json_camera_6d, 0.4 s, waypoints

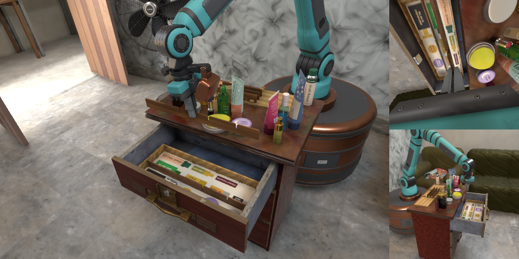R -4 -53 798, 23 82 52, 54 -55 64, 3. Camera 1152, -8 -80 -59
{"arm": {"position": [-0.004, -0.053, 0.798], "rotation": [-0.809, -0.131, 0.574, 0.540, -0.552, 0.636], "gripper": 0.003}}

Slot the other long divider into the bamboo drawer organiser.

{"arm": {"position": [0.008, 0.104, 0.891], "rotation": [-0.809, -0.130, 0.573, 0.540, -0.551, 0.636], "gripper": 0.000}}
